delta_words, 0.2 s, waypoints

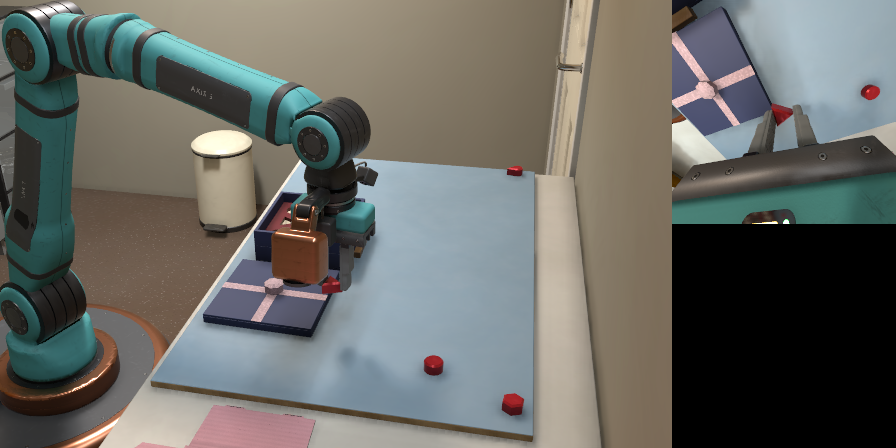R -11 588 958, 0 100 -1, 92 0 -39, 26. Base. Camera 695, -1 46 89, 100 1 0

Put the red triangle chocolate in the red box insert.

R left 22 up 1 away 77 tipaway 1 ccw 3 close 2 B500500500
